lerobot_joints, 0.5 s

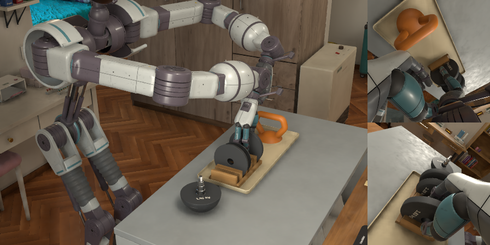R joints 110 -2 -103 79 -96 113 -8, 653 147 84, 0 0 -100, 0 -100 0, 25, tips 21 36 153, 34 81 155, 9 81 155. L joints 105 79 -94 105 139 -63 98, 607 294 222, 0 -100 0, 1 0 100, 42, tips 21 -27 153, 30 -89 154, 6 -89 155. Torso joints 479. Base. Camera 1369 -1358 1004, -49 75 -45, 84 54 -3
{"right_j1.pos": 109.6, "right_j2.pos": -2.2, "right_j3.pos": -103.0, "right_j4.pos": 79.3, "right_j5.pos": -96.4, "right_j6.pos": 113.3, "right_j7.pos": -8.4, "right_grip.pos": 21, "right_thumb_x.pos": 21.0, "right_thumb_y.pos": 35.7, "right_thumb_z.pos": 153.1, "right_index_x.pos": 33.6, "right_index_y.pos": 80.7, "right_index_z.pos": 154.9, "right_middle_x.pos": 8.8, "right_middle_y.pos": 80.8, "right_middle_z.pos": 154.6, "left_j1.pos": 105.0, "left_j2.pos": 79.5, "left_j3.pos": -93.8, "left_j4.pos": 105.3, "left_j5.pos": 139.3, "left_j6.pos": -62.6, "left_j7.pos": 97.8, "left_grip.pos": 35, "left_thumb_x.pos": 21.4, "left_thumb_y.pos": -26.8, "left_thumb_z.pos": 153.4, "left_index_x.pos": 29.7, "left_index_y.pos": -88.8, "left_index_z.pos": 154.5, "left_middle_x.pos": 5.8, "left_middle_y.pos": -89.2, "left_middle_z.pos": 154.7, "t1.pos": 479.3, "forward.pos": 0.0, "left.pos": 0.0, "turn_left.pos": 0.0}

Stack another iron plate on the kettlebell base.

{"right_j1.pos": 109.4, "right_j2.pos": -2.2, "right_j3.pos": -102.9, "right_j4.pos": 79.4, "right_j5.pos": -96.7, "right_j6.pos": 113.2, "right_j7.pos": -8.3, "right_grip.pos": 21, "right_thumb_x.pos": 20.9, "right_thumb_y.pos": 35.7, "right_thumb_z.pos": 153.0, "right_index_x.pos": 33.4, "right_index_y.pos": 81.0, "right_index_z.pos": 155.1, "right_middle_x.pos": 8.8, "right_middle_y.pos": 81.7, "right_middle_z.pos": 154.2, "left_j1.pos": 104.9, "left_j2.pos": 79.3, "left_j3.pos": -93.8, "left_j4.pos": 105.1, "left_j5.pos": 139.3, "left_j6.pos": -62.6, "left_j7.pos": 97.7, "left_grip.pos": 35, "left_thumb_x.pos": 21.2, "left_thumb_y.pos": -26.8, "left_thumb_z.pos": 153.4, "left_index_x.pos": 29.7, "left_index_y.pos": -88.2, "left_index_z.pos": 154.7, "left_middle_x.pos": 6.1, "left_middle_y.pos": -89.2, "left_middle_z.pos": 154.0, "t1.pos": 479.5, "forward.pos": 0.0, "left.pos": 0.0, "turn_left.pos": 0.0}
